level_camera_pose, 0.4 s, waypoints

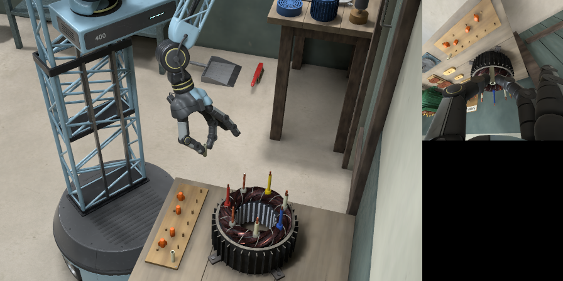R -14 1081 1149, 31 90 -29, 76 -5 64, 6, tips 0 -17 175, 30 106 171, 0 13 178, -30 96 176. Base. Camera 2140, 0 68 73, 100 -1 0
R496770537531590471576495564006t500500500i500500500m500500500r500500500 B500500500

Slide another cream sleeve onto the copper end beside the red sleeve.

R505761516530591470577495563000t500508497i500502499m500488495r500499500
